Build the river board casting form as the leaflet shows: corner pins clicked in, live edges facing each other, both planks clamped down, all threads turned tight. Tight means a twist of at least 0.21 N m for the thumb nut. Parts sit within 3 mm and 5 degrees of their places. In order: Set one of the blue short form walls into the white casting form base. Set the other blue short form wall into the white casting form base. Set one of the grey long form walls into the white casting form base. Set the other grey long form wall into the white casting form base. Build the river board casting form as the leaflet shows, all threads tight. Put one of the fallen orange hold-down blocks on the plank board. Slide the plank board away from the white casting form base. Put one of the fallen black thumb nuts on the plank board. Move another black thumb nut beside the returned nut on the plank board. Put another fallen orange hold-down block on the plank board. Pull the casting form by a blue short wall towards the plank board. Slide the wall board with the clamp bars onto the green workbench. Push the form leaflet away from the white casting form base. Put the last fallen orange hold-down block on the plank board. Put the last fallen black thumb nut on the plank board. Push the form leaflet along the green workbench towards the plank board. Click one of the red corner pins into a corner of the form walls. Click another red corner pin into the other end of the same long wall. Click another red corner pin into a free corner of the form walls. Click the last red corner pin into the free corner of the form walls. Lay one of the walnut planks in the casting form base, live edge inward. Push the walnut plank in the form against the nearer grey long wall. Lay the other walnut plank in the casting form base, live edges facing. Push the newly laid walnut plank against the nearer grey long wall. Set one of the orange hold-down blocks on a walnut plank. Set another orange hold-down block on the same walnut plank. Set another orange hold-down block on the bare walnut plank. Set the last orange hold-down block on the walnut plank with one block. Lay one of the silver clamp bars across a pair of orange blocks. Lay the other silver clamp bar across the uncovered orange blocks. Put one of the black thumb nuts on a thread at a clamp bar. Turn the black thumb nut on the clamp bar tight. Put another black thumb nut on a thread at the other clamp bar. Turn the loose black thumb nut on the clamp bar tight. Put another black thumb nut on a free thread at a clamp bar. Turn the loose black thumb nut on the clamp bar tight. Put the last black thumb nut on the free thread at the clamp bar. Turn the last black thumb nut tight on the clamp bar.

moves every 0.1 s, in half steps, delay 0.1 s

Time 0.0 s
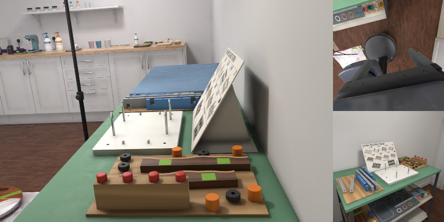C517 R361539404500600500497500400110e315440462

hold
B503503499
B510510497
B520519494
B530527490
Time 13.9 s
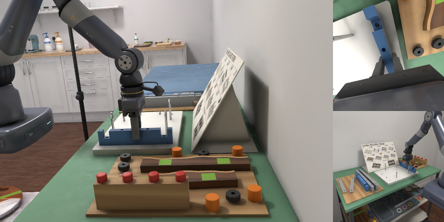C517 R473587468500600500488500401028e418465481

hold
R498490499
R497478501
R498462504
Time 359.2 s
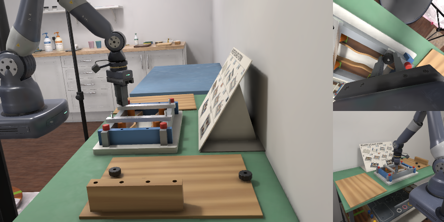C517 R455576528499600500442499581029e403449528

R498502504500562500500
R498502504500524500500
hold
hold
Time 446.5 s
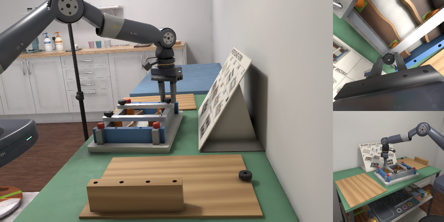C517 R499576523500600499412500548036e427487492

R496498498500390500500
R498498499500388500500
R498496499502388501500
R498496499502388501500
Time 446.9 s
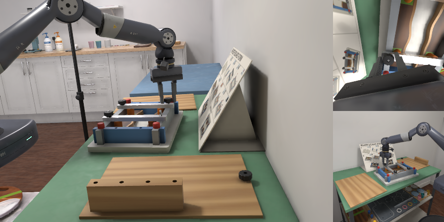C517 R499576523500600500406500467036e426486491

R499498497500390500500
R498498499500388500500
R496498498500388500500
R496498498500388500500
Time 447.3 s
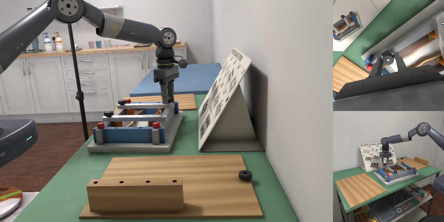C517 R499576523499600500461500408036e427487491

R498498499500388500500
R498498499500390500500
R496498498500388500500
R496498498500390500500
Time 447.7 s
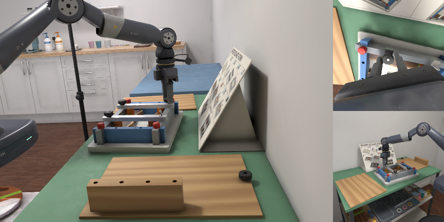C517 R499576523499600499544500410036e427487492

R498498499500392500500
R498498499500388500500
R498498499500388500500
R499498497500390500500
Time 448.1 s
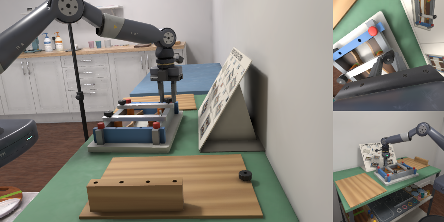C517 R499576523499600499596500471036e427487492

R499498497500390500500
R498498499500390500500
R498498499500388500500
R496498498500388500500
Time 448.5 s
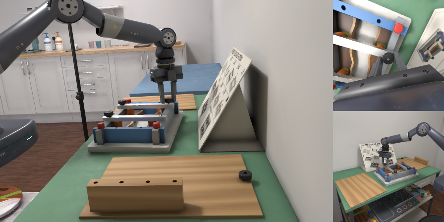C517 R499576523500600499586501551036e427487492

R496498498500388500500
R498498499500390500500
R498498499500392500500
R499498497500400500500
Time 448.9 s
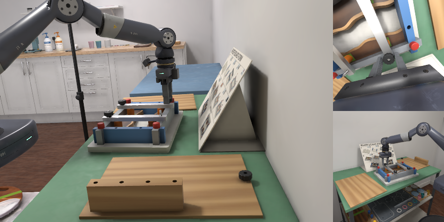C517 R499576523500600499518501598036e426486492

R499498497500436500500
R498498499
hold
hold
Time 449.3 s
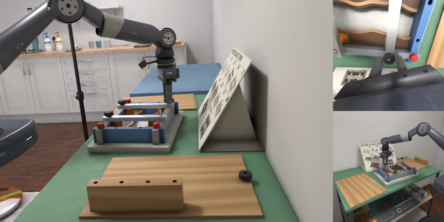C517 R499576523500600499480501598036e426487492

R498498499500546500486
R499498497501592498500
R497498496501608498500
R497498496500610500500
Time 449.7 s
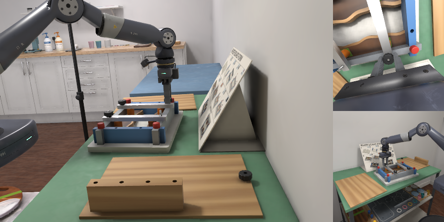C517 R499576523500600499523501597029e426486492

R497498496500612500500
R497498496500612500500
R497498496500610500500
R497498496500612500500
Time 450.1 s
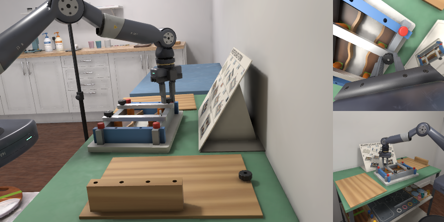C517 R499576523499600499588501548029e427487492

R497498496500612500500
R497498496498610499500
R497498496498610499500
R497498496500610500500
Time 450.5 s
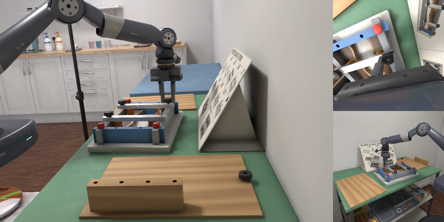C517 R499576523499600499594501467029e427487492

R497498496500612500500
R499498497498610499500
R499498497498608499500
R499498497498610499500
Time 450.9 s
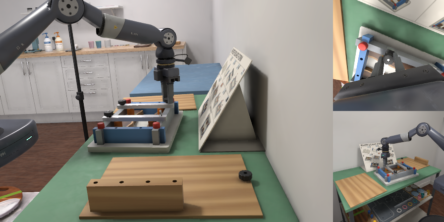C517 R499576523499600500538500407029e427487492

R499498497498610499500
R500498496498610499500
R500498496498610499500
R498498495498608499500
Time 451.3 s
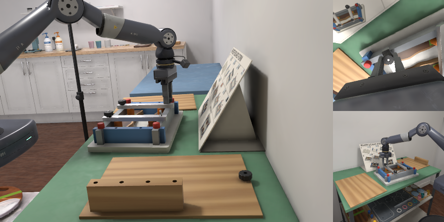C517 R499576524499600500457500410029e427487491

R498498495498610499500
R498498495498610499500
R498498495498610499500
R498498495497612501500
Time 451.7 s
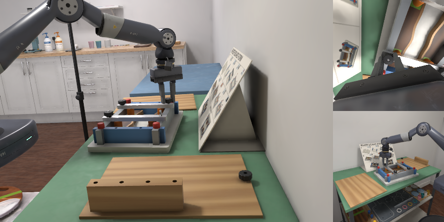C517 R499576524500600500404500471029e426486491

R498498495499610502500
R498498495500610500500
R498498495500610500500
R498498495500602500500
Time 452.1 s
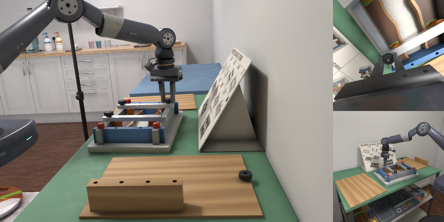C517 R499576524500600500415500552029e426486491

R497498496500564500500
hold
hold
hold
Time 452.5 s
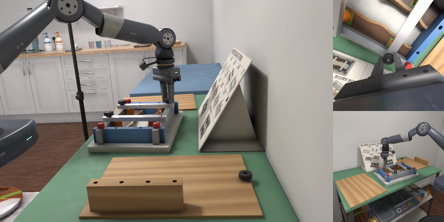C517 R499576524500600500441500581029e426486492

R498498495499454502510
R498498495499406502508
R497498496500390500500
R497498501500388500500
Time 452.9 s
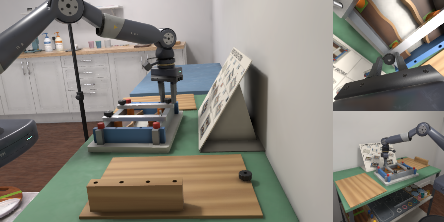C517 R499576523500600499412500547037e427487491

R497498501500390500500
R498498499500390500500
R498498499500390500500
R498498499502390501500
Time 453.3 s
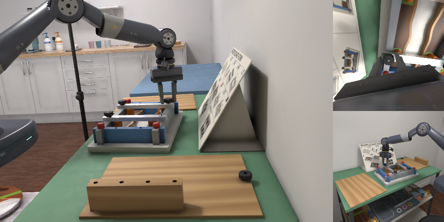C517 R499576523500600499406500466037e427487492

R496498498502390501500
R497498496500390500500
R498498499500390500500
R498498499500388500500
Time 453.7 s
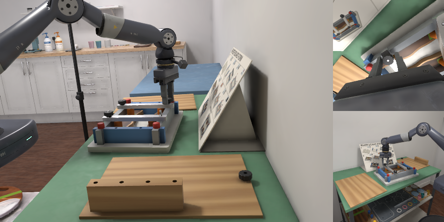C517 R499576523499600500462499408037e427487491

R498498499500390500500
R496498498500390500500
R496498498500388500500
R498496499500388500500
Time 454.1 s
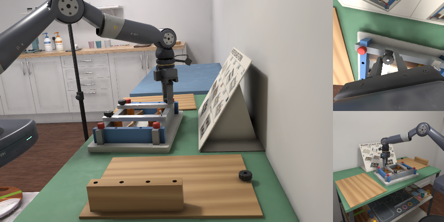C517 R499576523499600499543500410037e427487492

R498498499500390500500
R498498499500390500500
R499498497500390500500
R499498497500388500500
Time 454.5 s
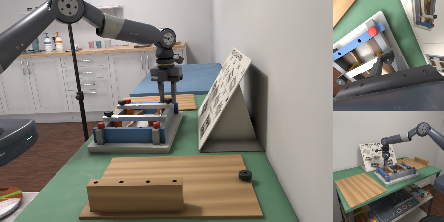C517 R499576523499600499596500471037e427487492

R496498498500390500500
R496498498500388500500
R498498499500390500500
R498498499500392500500
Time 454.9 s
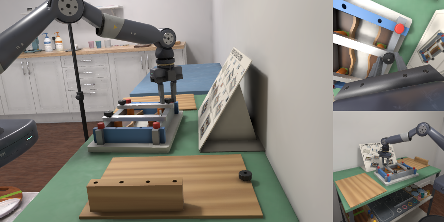C517 R499576523500600499585501553037e427487492

R498498499500392500500
R498498499500390500500
R498498499500392500500
R498498499500396500500
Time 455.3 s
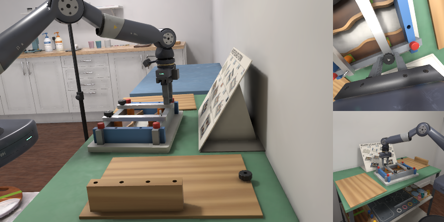C517 R499576523500600499519501598037e427487492

R497498496500436500500
hold
R498496499
hold
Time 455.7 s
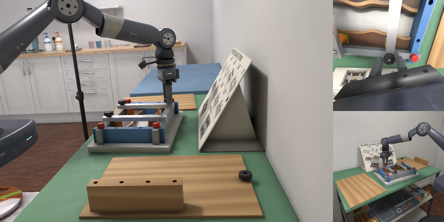C517 R499576523500600499480501598037e426486492

R498498499500508500485
R499498497500546500500
R499498497501588498500
R497498496501606498500
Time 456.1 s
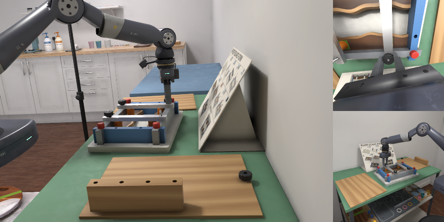C517 R499576523500600499504501600029e427487492

R497498496500610500500
R497498496500614500500
R497498496500610500504
R497498496500610500500
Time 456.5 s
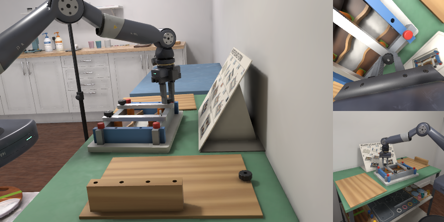C517 R499576523500600499577501564029e427487492

R497498496500610500500
R497498496500610500500
R497498496498612499500
R497498496498612499500
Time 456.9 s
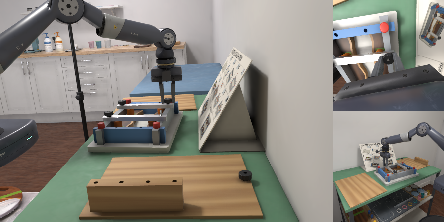C517 R499576523499600499600501498029e427487492

R497498496500614500500
R497498496500610500500
R497498496498610499500
R497498496498612499500
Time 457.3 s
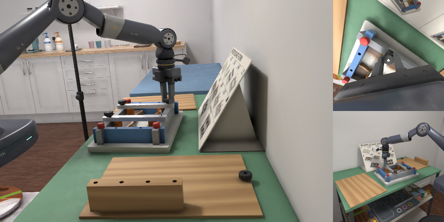C517 R499576523499600500557500418029e427487492

R497498496498610499500
R497498496498610499500
R497498496500612500500
R497498496500610500500
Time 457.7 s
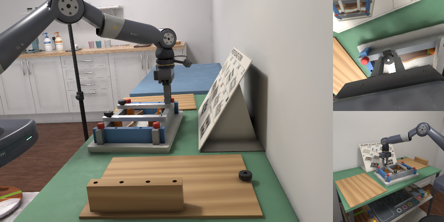C517 R499576523499600500477500403029e427487492

R497498496498612499500
R497498496498610499500
R497498496500612500500
R497498496500608500500
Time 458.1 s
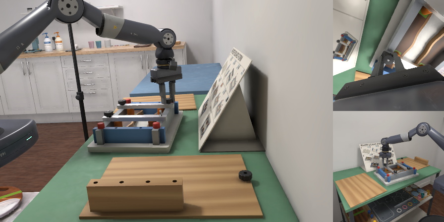C517 R499576524500600500412500452029e427487492

R498498495500610500500
R498498495500610500500
R498498495500612500500
R497498496500610500500
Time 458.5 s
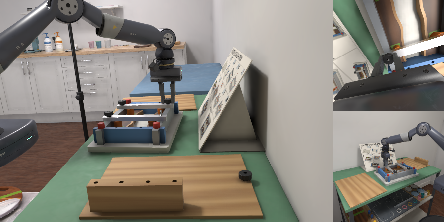C517 R499576524500600500405500532029e426486491

R497498496500606500500
R497498496500566500500
R497498496500522500500
hold
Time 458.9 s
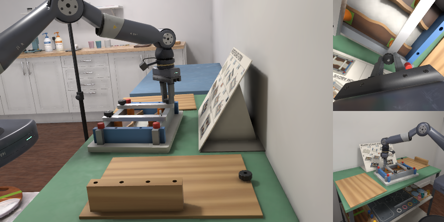C517 R499576523500600500440500580029e426486492

hold
R497498496500454500510
R497498496500406500508
R499498497500390500500
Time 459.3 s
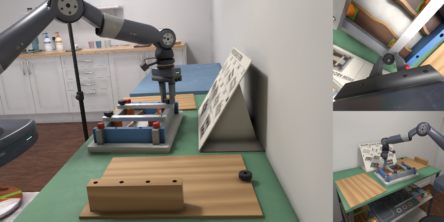C517 R499576523500600500423500564038e426486492

R498498499500392500500
R498498499500388500500
R498498499500390500500
R498498499500390500500
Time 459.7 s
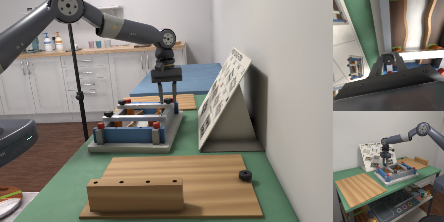C517 R499576523500600500401500487037e427486491

R496498498500390500500
R496498498500388500500
R498498499500388500500
R498498499499388502500
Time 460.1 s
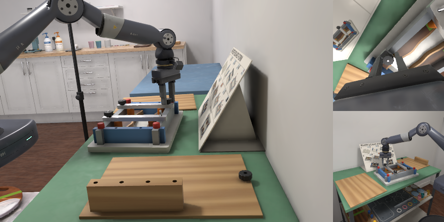C517 R499576523500600500435500424037e427486491

R498498499499390502500
R498498499500390500500
R496498498500390500500
R496498498500392500500
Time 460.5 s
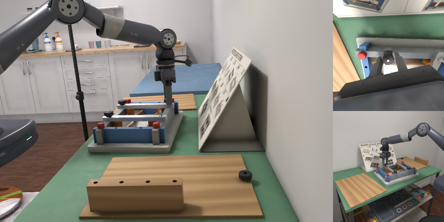C517 R499576523499600499524499403037e427487492

R498498499502392501500
R499498497502388501500
R499498497500390500500
R498498499500392500500
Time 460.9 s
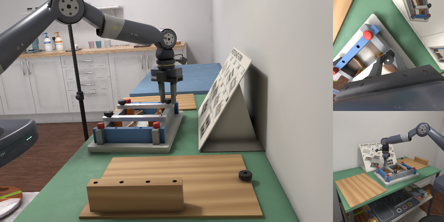C517 R499577523499600499588501453037e427487492

R496498498500390500500
R496498498500390500500
R498496499500388500500
R498498499500390500500
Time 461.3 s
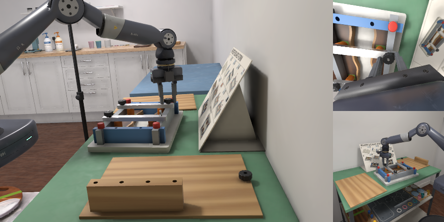C517 R499576523499600499594501533037e427487492

R498498499500390500500
R498498499500390500500
R498498499500390500500
R499498497500388500500
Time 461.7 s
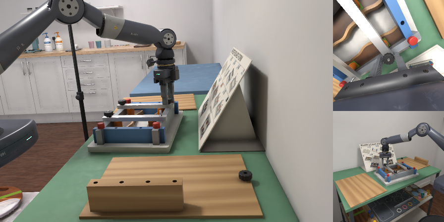C517 R499577523500600499539501592037e427487492

R499496497502396501500
R496498498502436501500
R496498498501478498500
hold
